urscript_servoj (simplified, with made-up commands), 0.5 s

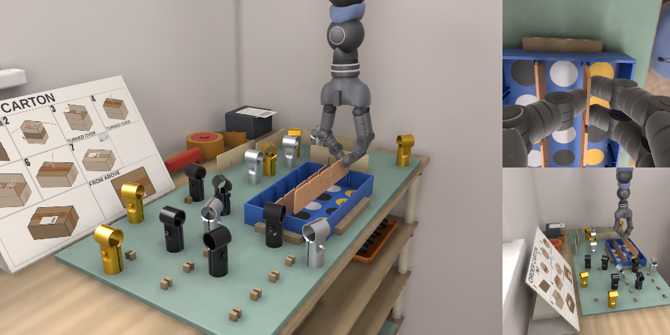R joints -7 124 -88 125 7 3 -5, 78 -730 104, 2 8 -100, -11 99 8, 0, tips 0 -9 176, 15 10 178, -15 10 177. Torso joints 876. Base. Camera 949 -264 470, -70 -60 -38, -65 76 -1
servoj([-0.1254, 2.1598, -1.5281, 2.1877, 0.1139, 0.0463, -0.0857])
rq_move(255)
set_thumb([0.000, -0.009, 0.176])
set_index([0.015, 0.010, 0.178])
set_middle([-0.015, 0.010, 0.177])
set_torso([0.876])
set_base([0.000, 0.000, 0.0000])

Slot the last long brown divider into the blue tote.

servoj([-0.1318, 2.1513, -1.5182, 2.1832, 0.0988, 0.0428, -0.0805])
set_thumb([0.000, 0.014, 0.163])
set_index([0.015, -0.009, 0.169])
set_middle([-0.015, -0.007, 0.169])
